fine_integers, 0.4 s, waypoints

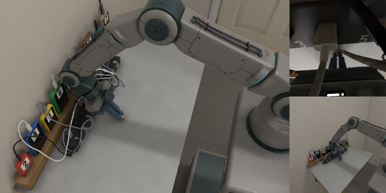R 541 33 16, -60 -1 -80, 2 -100 0, 6. Base. Camera 281 528 891, 18 -55 -81, -95 -31 -1
54139,3301,1581,29764,279,-9931,597,0,0,0

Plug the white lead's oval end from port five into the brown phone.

53840,3906,1670,29907,-469,-9979,0,-2,-2,2
